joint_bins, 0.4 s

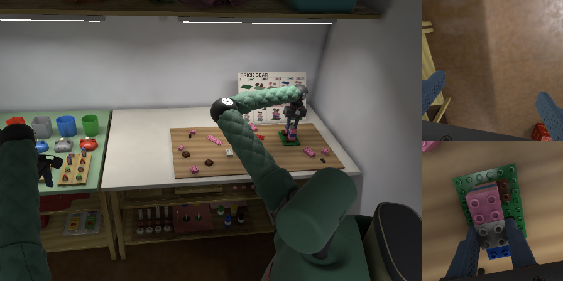R joints 107 48 83 89 -102 -84 -63, 60 -1038 89, -1 0 -100, 96 28 -1, 31. L joints 113 15 -93 71 110 -99 57, 865 -53 325, 0 0 -100, 0 100 0, 110. Torso joints 452. Base. Camera 268 563 1071, 12 -81 -58, -98 -18 6

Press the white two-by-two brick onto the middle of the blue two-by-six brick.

129 127 126 129 128 127 127 103 128 129 128 129 128 128 128 255 128 128 128 128
